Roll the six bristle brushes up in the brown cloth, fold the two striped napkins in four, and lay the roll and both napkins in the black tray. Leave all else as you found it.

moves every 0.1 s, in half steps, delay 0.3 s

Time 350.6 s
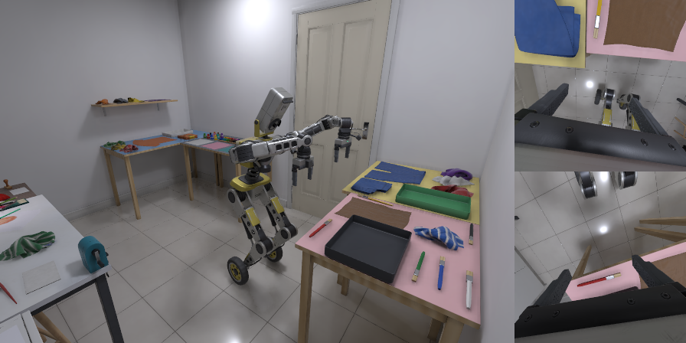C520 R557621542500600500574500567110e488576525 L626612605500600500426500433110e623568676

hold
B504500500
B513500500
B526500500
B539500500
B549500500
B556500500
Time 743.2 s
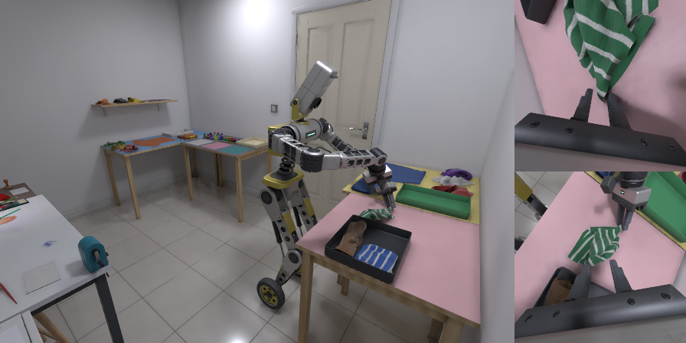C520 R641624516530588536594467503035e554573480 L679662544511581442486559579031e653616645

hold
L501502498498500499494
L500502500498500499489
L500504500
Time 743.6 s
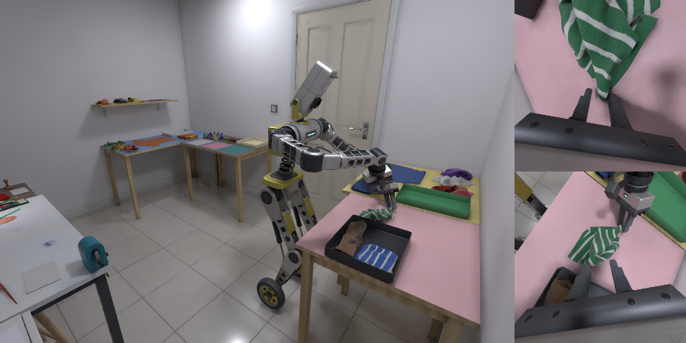C520 R641624516530588536594467503035e554573480 L679663544509585448485552584031e654615642

L500502500500500500495
L499500502
L499500502500500500494
hold
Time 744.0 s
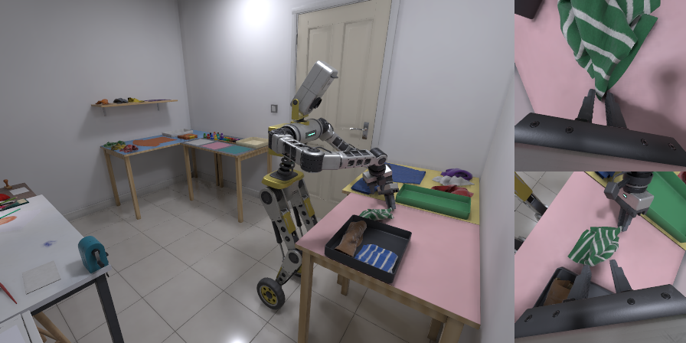C520 R641624516530588536594467503035e554573480 L679664544510585448485553583015e654615642

L500500500500500500497
L499502502
hold
L501502503
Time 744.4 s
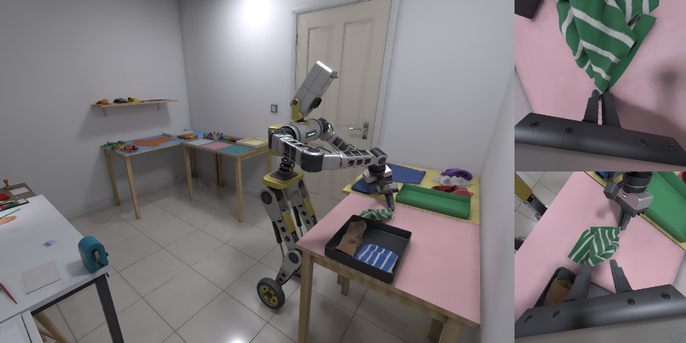C520 R641624516530588536594467503035e554573480 L679664544509585448485553584002e654615642

hold
hold
hold
L497492501500498500500
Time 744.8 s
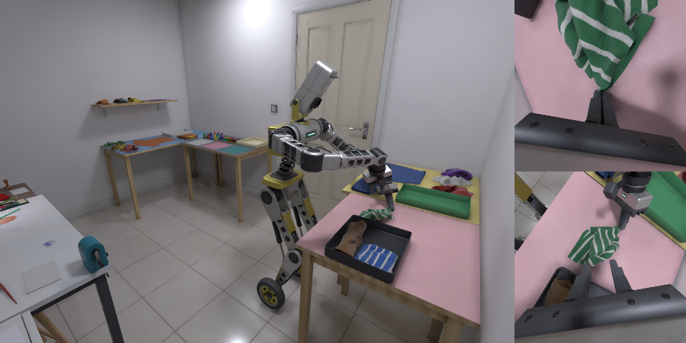C520 R641624516530588536594467503035e554573480 L679664545509585448485553584002e654615643

L497482501500496500500
L498476499500496500500
L498474499500496500500
L496470500500492500500
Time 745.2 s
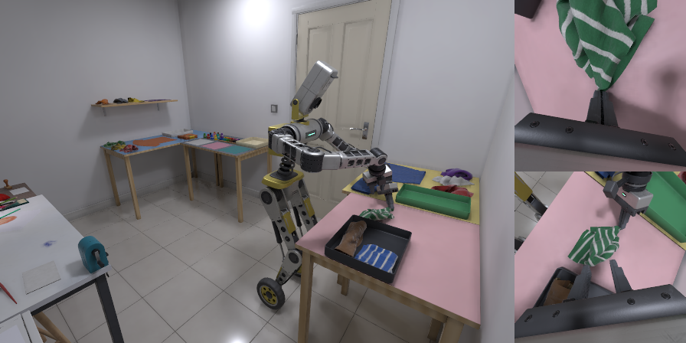C520 R641624516530588536594467503035e554573480 L679662545510585448483553583002e654615643

L496464500500490500500
L494460499500488500500
L492456498502488501500
L492450498502488501500
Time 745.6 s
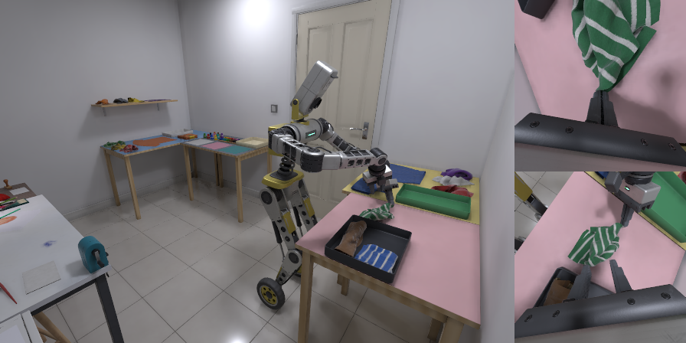C520 R641624516530588536594467503035e554573480 L678655545513585449479553582002e655614643

L492446498500490500500
L489442499500490500500
L489442499500490500500
L492464498499494502500
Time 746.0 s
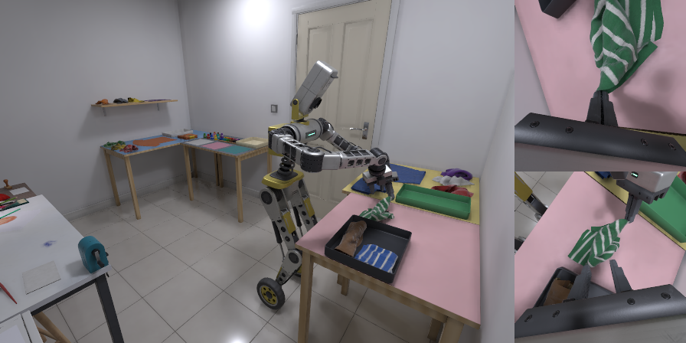C520 R641624516530588536594467503035e554573480 L676645545517585451472552580002e657612642

L497488498
hold
hold
hold
